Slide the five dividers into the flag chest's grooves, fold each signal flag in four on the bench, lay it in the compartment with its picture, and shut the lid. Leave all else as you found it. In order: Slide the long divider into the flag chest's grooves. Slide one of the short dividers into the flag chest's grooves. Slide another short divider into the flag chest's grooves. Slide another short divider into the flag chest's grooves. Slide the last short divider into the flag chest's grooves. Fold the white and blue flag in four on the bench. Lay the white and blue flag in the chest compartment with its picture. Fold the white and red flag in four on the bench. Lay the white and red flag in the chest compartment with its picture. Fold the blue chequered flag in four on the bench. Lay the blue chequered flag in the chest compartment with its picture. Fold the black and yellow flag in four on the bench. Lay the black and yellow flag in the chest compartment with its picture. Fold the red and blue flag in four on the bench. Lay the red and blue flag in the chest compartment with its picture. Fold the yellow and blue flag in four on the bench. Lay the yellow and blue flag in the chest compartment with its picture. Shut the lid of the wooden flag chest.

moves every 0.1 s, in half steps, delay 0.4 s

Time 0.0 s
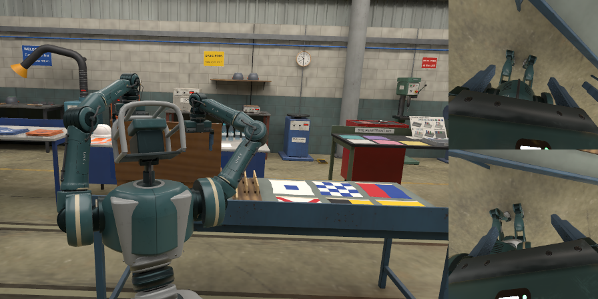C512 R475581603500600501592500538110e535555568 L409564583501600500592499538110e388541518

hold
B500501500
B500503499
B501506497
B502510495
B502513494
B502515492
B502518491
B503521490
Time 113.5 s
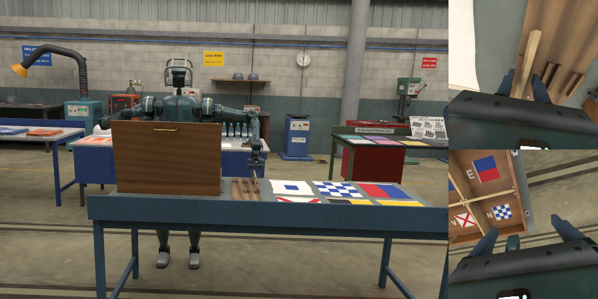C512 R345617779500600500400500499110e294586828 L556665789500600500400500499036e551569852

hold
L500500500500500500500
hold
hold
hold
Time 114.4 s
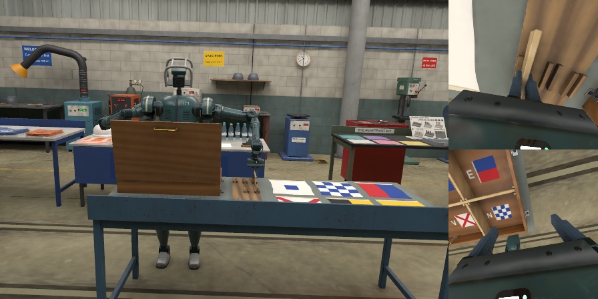C512 R345617779500600500400500499110e294586828 L556665789500600500400500500008e551569852

L500486500
L500470500
L501452498
L500440500
L498424499
L493414496
L469428487
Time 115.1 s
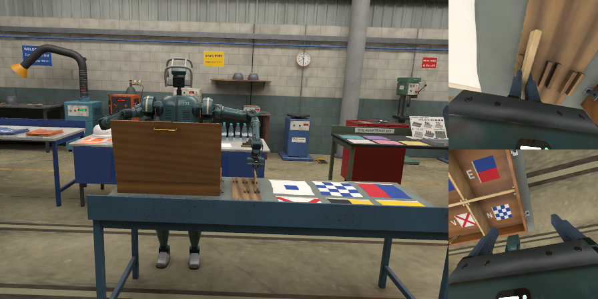C512 R345617779500600500400500499110e294586828 L556661789500600500400500500008e551566854

L443450476
L424470469
L415484465
L410490470
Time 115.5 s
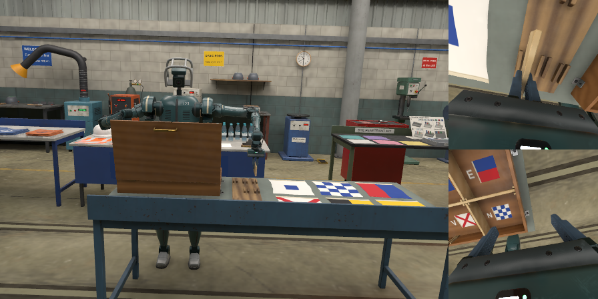C512 R345617779500600500400500499110e294586828 L555646788500600499400500500008e552561857

L407492477e493520459
L405496485
L406498492
L406500501
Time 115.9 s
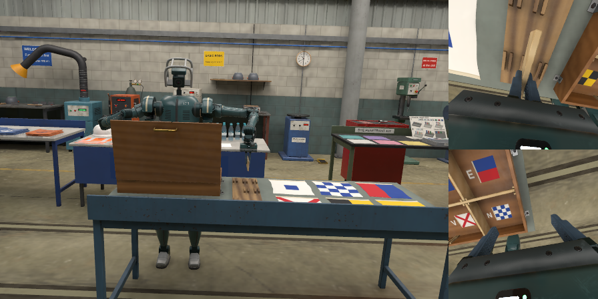C512 R345617779500600500400500499110e294586828 L540638782500600500400500500008e551564853

L404500505
L404500505
L404502505502500501500
L405502503
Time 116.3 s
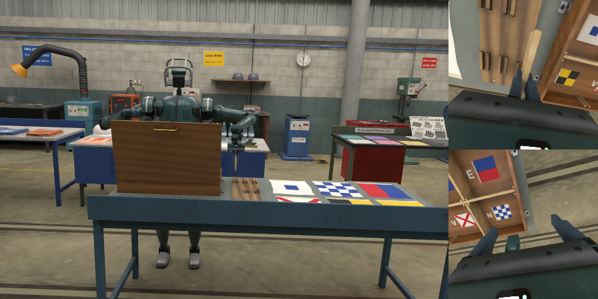C512 R345617779500600500400500499110e294586828 L520637778500600500400500500008e550569845

L405500503
L404500505
L406500505499500502500e458528444
L406502505e451524441
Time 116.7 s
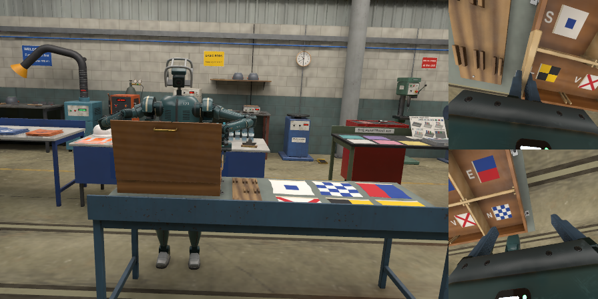C512 R345617779500600500400500499110e294586828 L496638778500600500400500500008e545577832

L404506511
L410516521
L414524529
L431526531
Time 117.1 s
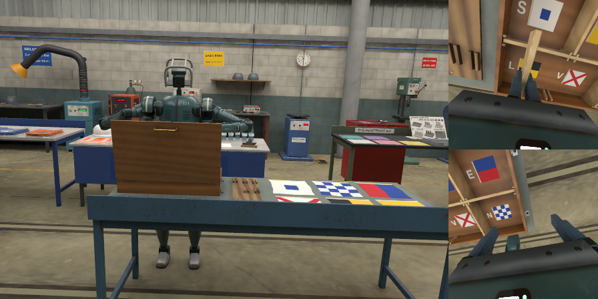C512 R345617779500600500400500499110e294586828 L479638778500600500400500500008e538582823

L447524532
L461520525
L472514517
L487508509
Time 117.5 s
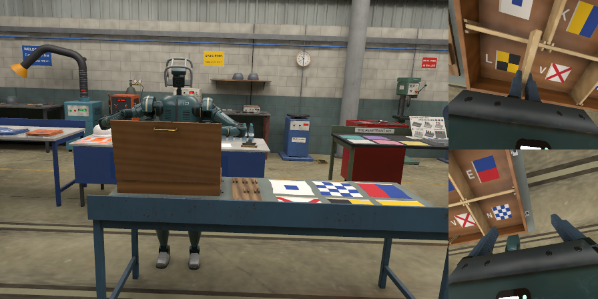C512 R345617779500600500400500499110e294585828 L458641782500600500400500500008e527589812

L496502503
hold
hold
hold
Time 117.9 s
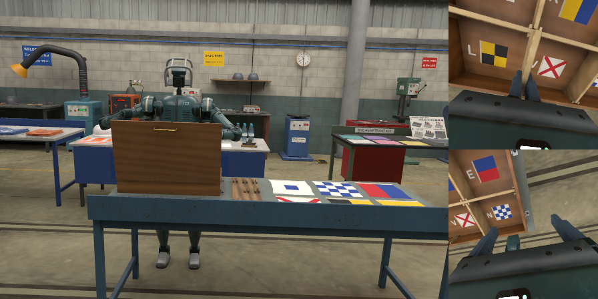C512 R345617779500600500400500499110e294585828 L449645787500600500400500500008e521594809

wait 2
L500500500
L499502502
hold
L499502502
L499504502
L500506500
L500506500
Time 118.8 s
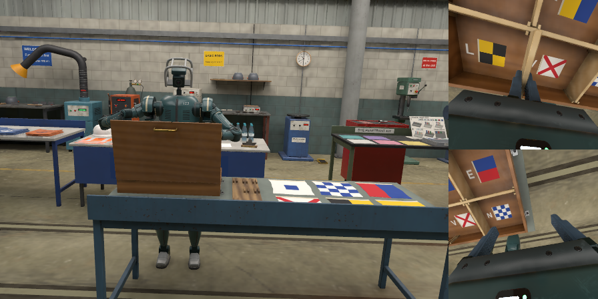C512 R345617779500600500400500499110e294585828 L449646788500600500400500500008e520595809

L500508500
L500510500
L500510500
L500510500
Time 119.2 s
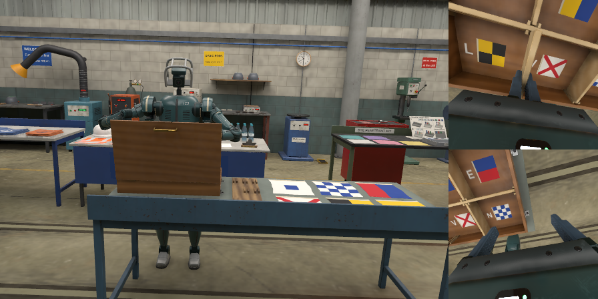C512 R345617779500600500400500499110e294585828 L448647788500600500400500500008e520595809

L500510500
L500512500
L500512500
L500510500
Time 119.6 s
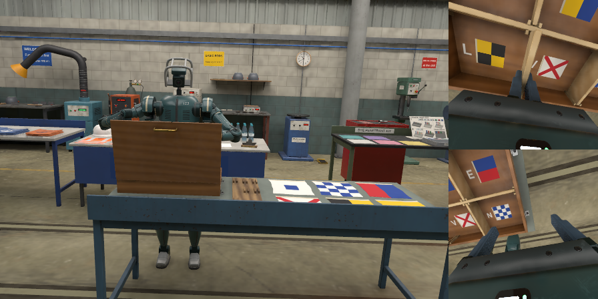C512 R345617779500600500400500499110e294585828 L448649788500600500400500500008e520596810

L500510500
L500510500
L500512500
L500512500
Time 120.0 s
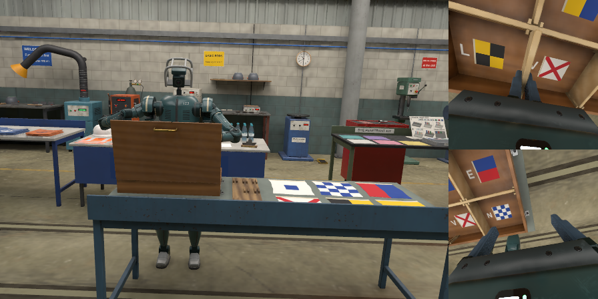C512 R345617779500600500400500499110e294585828 L449652788500600500400500500008e520597810

L500510500
L500510500
L500512500
L500512500
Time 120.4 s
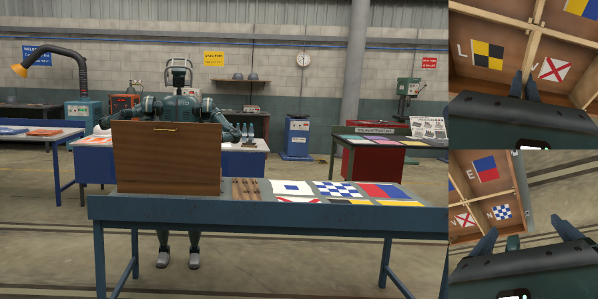C512 R345617779500600500400500499110e294585828 L448654788500600500400500500008e520597811

L500510500
L500510500
L500510500
L500512500
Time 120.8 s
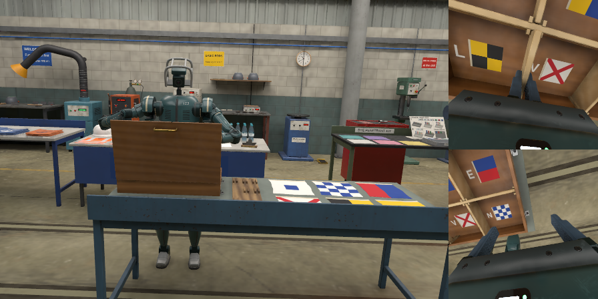C512 R345617779500600500400500499110e294585828 L449656788500600500400500500008e520598811

L500512500
L500510500
L500510500e497498496
L500510500
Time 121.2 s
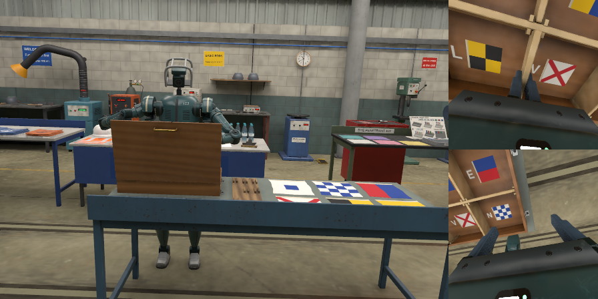C512 R345617779500600500400500499110e294585828 L449659788500600500400500500008e519599812

L500510500
L500512500
L500512500
L500510500
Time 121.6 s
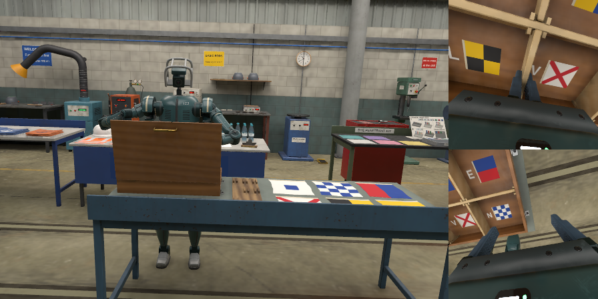C512 R345617779500600500400500499110e294585828 L449661788500600500400500500008e519600812

L500510500
L500508500
L500500500
hold
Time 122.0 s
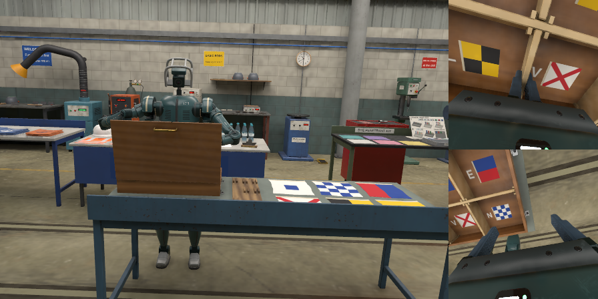C512 R345617779500600500400500499110e294586828 L449664788500600500400500500008e519600812

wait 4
L500500500500500500526
hold
hold
hold
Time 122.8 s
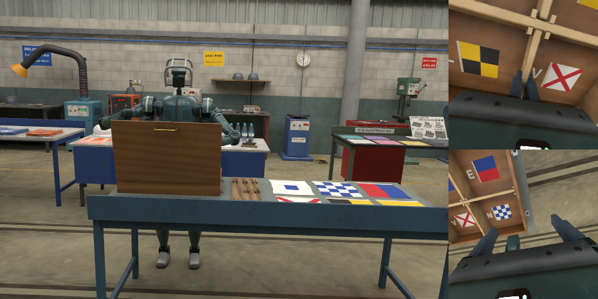C512 R345617779500600500400500499110e294586828 L449665788500600500400500500008e519601812

hold
hold
hold
hold
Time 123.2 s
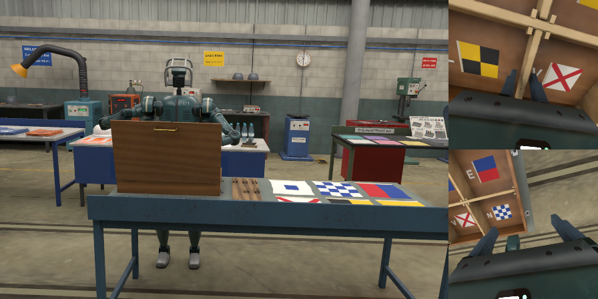C512 R345617779500600500400500499110e294586828 L449665788500600500400500500032e519601812

L500488500
L500472500
L500456500
L500444500
L501434503501502498500
L505430503501508498500
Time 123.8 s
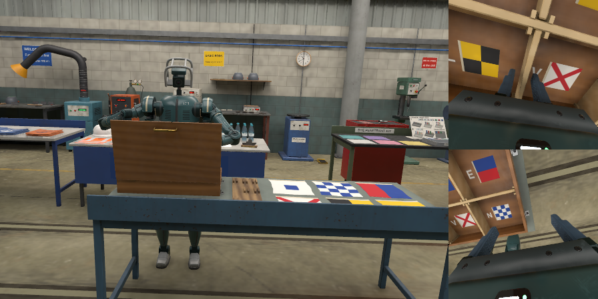C512 R345617779500600500400500499110e294586828 L449662788500600500400500500034e519600812

L507440504503518499500
L505454503502528501500
L505460504500532500500
L506462505500532500500
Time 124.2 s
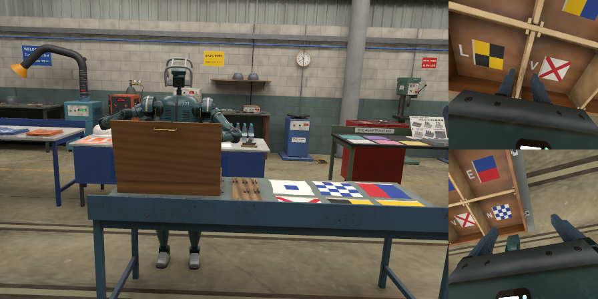C512 R345617779500600500400500499110e294586828 L449648788500600500400500503034e520595809

L508460506500532500500
L509462504501532498500
L507466504501528498500
L505472503500522500500
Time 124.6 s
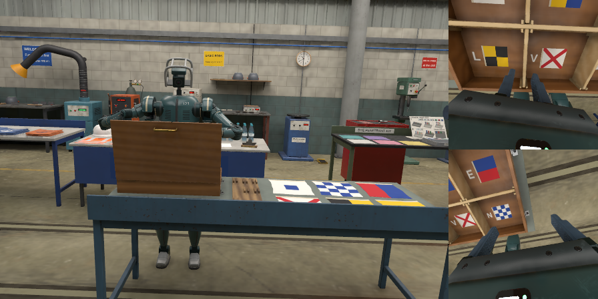C512 R345617779500600500400500499110e294586828 L450640789500600500402500522034e522592808

L505480504500516500500
L504486502500512500500
L502492501
hold
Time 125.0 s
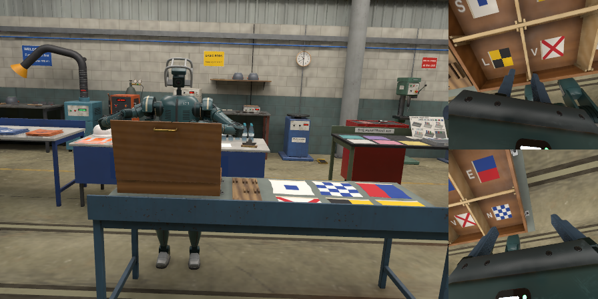C512 R345617779500600500400500499110e294586828 L452631790500600500411500545034e524586807

hold
hold
B500501500
B500503500
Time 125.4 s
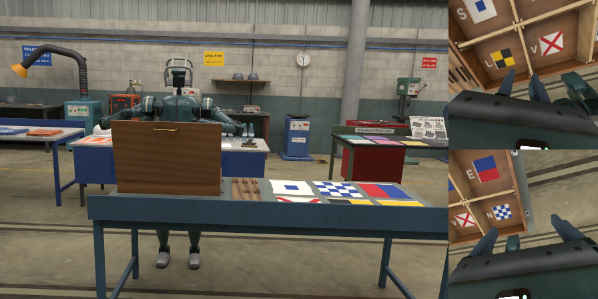C512 R345617779500600500400500499110e294586828 L452629790500600500413500549034e524585807

B500504500
B500506500
B500508500
B500510500
B500512500
B500514500
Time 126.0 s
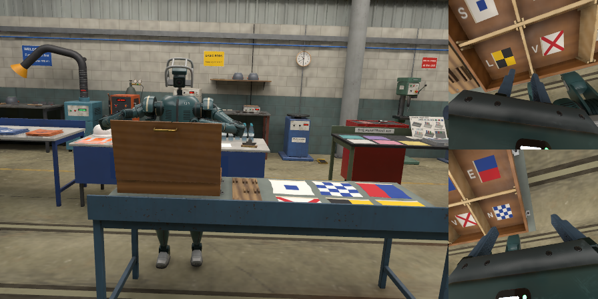C512 R347617779500600500400500499110e295586828 L454629790500600500413500549034e526585807

B500516500
B500517500
B500519500
B500520500
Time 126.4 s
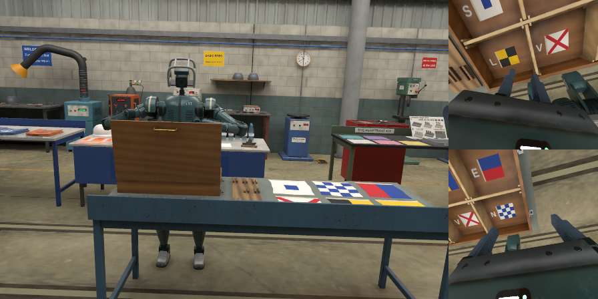C512 R351617779500600500400500499110e299586828 L458629790500600501413500549034e529585807

B500522500
B500524500
B500525500
B500526500
